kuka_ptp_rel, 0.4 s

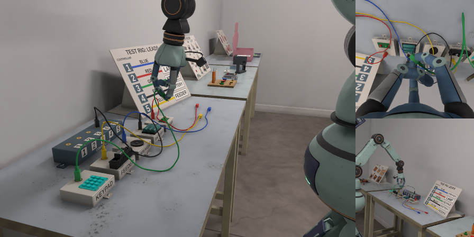R joints 7 20 111 1 32 -73, 481 -62 167, 17 -3 -99, 41 91 4, 18, tips 0 28 101, 12 2 146, -11 2 146. Torso joints 284. Base. Camera 191 722 378, 29 -90 -33, -95 -31 0

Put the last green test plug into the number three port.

PTP_REL {A1 1.57, A2 5.77, A3 -8.25, A4 26.33, A5 0.85, A6 -16.74}
GRIP(3.3)
